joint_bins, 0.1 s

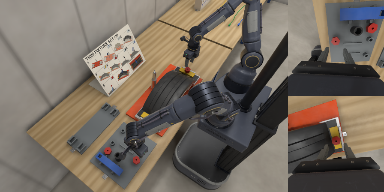R joints -13 28 9 117 -32 48 -126, 379 -106 133, 0 0 -100, -16 -99 0, 50. L joints 61 22 10 93 -20 50 42, 305 572 104, 0 0 -100, 99 -13 0, 48. Torso joints 579. Base. Camera 66 834 1046, 35 -48 -80, -81 -58 -1

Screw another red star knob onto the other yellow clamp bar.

128 128 128 128 128 128 128 116 128 130 127 128 128 126 128 111 128 128 128 128
